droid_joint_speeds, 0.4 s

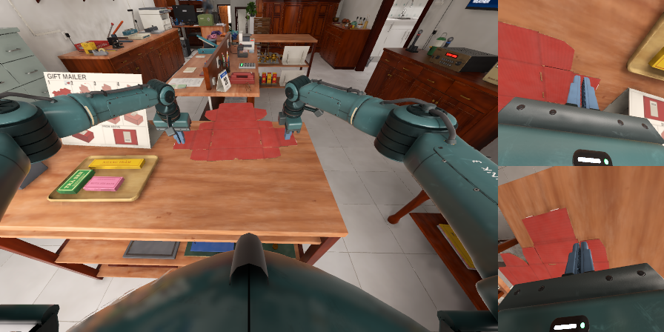R joints 87 14 -93 45 81 -75 -60, 670 -156 89, 23 -4 -97, -97 -5 -23, 2. L joints 92 30 -104 57 90 -71 31, 647 271 83, 21 6 -98, -7 100 5, 5. Torso joints 374. Base. Head 0 46. Camera 110 0 484, 70 0 -71, 0 -100 0

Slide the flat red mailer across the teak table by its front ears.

[-0.08, -0.04, -0.11, -0.07, 0.04, 0.14, -0.01, 1.00, -0.12, -0.06, -0.01, -0.11, -0.02, 0.11, -0.03, 1.00, -0.001, 0.000, 0.000, 0.000, 0.00, 0.00]
